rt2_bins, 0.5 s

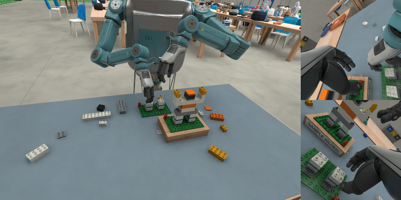R 455 0 86, 1 0 -100, 92 40 1, 41, tips 15 19 124, 24 75 125, 6 74 125. L 474 79 219, 0 0 -100, -87 50 0, 40, tips 15 -19 124, 23 -75 126, 6 -74 125. Base. Camera 1096 63 524, -82 -6 -57, -11 99 6

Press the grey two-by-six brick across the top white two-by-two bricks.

0 156 42 143 128 129 144 146 128 128 128 128 128 128 128 128 128 158 93 108 129 128 60 148 128 128 128 128 128 128 128 128 128 128 128 128
